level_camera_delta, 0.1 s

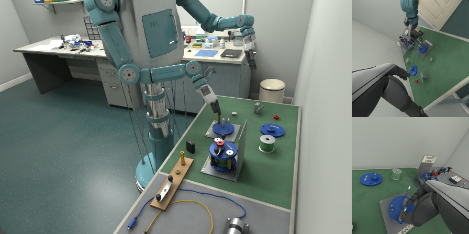R 142 564 913, 36 93 8, 16 2 -99, 12, tips 15 26 124, 15 62 125, 7 45 66. L 362 446 1174, 33 94 -9, 26 0 96, 96, tips 15 12 123, 21 -106 124, 4 -106 125. Base. Camera 656, -5 53 84, 100 9 0

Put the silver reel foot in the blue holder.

R500492500500500500499t500502500i499503501m500499506 L500500500 B500500500
